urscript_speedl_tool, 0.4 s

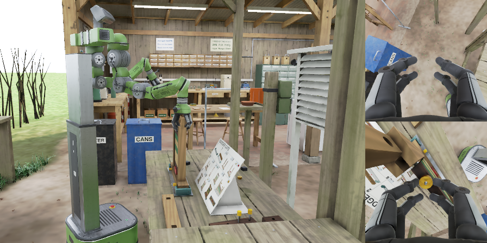R 0 337 1618, 0 100 0, -89 0 45, 24, tips 18 -20 147, 18 20 147, -18 14 145, -18 -14 145. L -230 156 2643, 37 82 44, 48 23 -85, 37, tips 18 27 147, 18 -26 146, -18 -26 146, -18 26 146. Base. Camera 1364, 0 18 98, 100 -1 0

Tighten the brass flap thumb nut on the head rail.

speedl(in_tool([0.012, 0.031, 0.000, 0.02, 0.00, -1.82]), a=5) # right
rq_move(195) # right
set_thumb([0.000, -0.010, 0.001]) # right
set_index([0.000, 0.011, 0.000]) # right
set_middle([0.000, 0.004, -0.002]) # right
set_ring([0.000, -0.004, -0.002]) # right
speedl(in_tool([0.000, 0.000, 0.000, 0.00, 0.00, 0.00]), a=5) # left
rq_move(181) # left
set_thumb([0.000, 0.000, 0.000]) # left
set_index([0.000, 0.000, 0.000]) # left
set_middle([0.000, 0.000, 0.000]) # left
set_ring([0.000, 0.000, 0.000]) # left
set_base([0.000, 0.000, 0.000])
